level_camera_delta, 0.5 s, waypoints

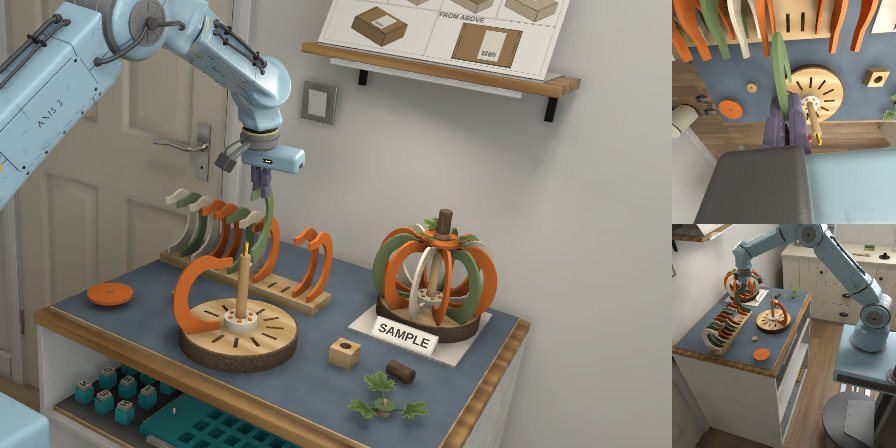R -95 365 1139, 6 99 16, 94 0 -33, 5. Base. Camera 610, 4 34 94, 99 -12 0

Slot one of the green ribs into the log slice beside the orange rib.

R465498424500400500495 B500500500
